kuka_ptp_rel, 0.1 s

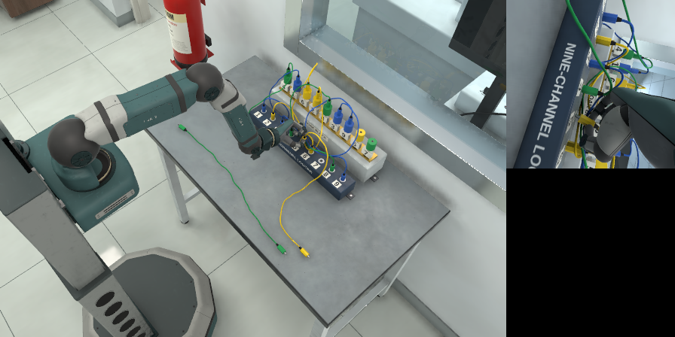R joints 12 80 85 -57 -65, 722 -167 877, 55 -68 -49, 81 56 14, 2, tips 17 34 106, 18 58 108, 7 45 63. Torso joints 805. Base. Camera -71 -766 2125, 38 42 -82, 73 -68 -1

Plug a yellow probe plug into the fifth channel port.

PTP_REL {A1 0.10, A2 0.05, A3 -0.16, A4 0.15, A5 0.12}
GRIP(0.0)
